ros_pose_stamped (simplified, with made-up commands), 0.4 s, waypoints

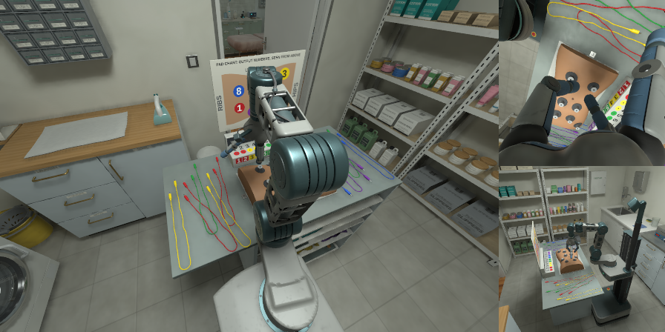R 449 -80 1131, -1 0 -100, 95 -33 -1, 19, tips 0 -19 158, 124 0 138, 0 19 158, -124 0 138. Base. Camera 15 133 1570, 65 -27 -71, -38 -93 0
pose: {position: {x: 0.4495, y: -0.0800, z: 1.1313}, orientation: {x: -0.814, y: -0.580, z: 0.005, w: 0.001}}
gripper: {position: 0.0192}
thumb: {thumb_x: 0.0000, thumb_y: -0.0188, thumb_z: 0.1576}
index: {index_x: 0.1239, index_y: 0.0000, index_z: 0.1383}
middle: {middle_x: 0.0000, middle_y: 0.0194, middle_z: 0.1577}
ring: {ring_x: -0.1238, ring_y: 0.0000, ring_z: 0.1383}
base: {forward: 0.0000, left: 0.0000, turn_left: 0.000}

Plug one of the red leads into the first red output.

pose: {position: {x: 0.4894, y: -0.1017, z: 1.1222}, orientation: {x: -0.952, y: -0.307, z: 0.001, w: -0.002}}
gripper: {position: 0.0191}
thumb: {thumb_x: 0.0000, thumb_y: -0.0187, thumb_z: 0.1574}
index: {index_x: 0.1241, index_y: 0.0000, index_z: 0.1387}
middle: {middle_x: 0.0000, middle_y: 0.0193, middle_z: 0.1577}
ring: {ring_x: -0.1241, ring_y: 0.0000, ring_z: 0.1388}
